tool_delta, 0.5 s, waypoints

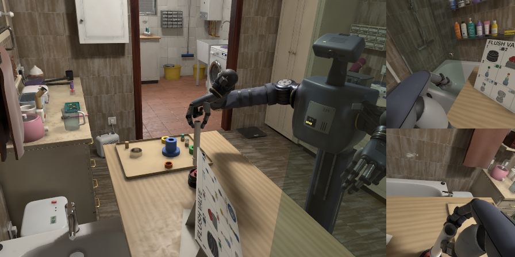R 36 463 1091, -5 93 -37, -99 -1 13, 18, tips 15 30 124, 23 64 125, 6 62 125, -10 42 56, -22 41 51. L 428 434 678, -48 88 -3, 37 23 90, 92, tips 15 7 124, 23 -100 126, 6 -100 125, -10 -40 66, -21 -40 60. Base. Camera 727, 2 40 92, 100 -4 0

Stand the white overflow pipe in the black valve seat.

R501485520501500499485t502519494i499491497m500490496r500500501l500500500 L500500500500500500501t500500500i500499500m500500500r500500500l500500500 B500500500
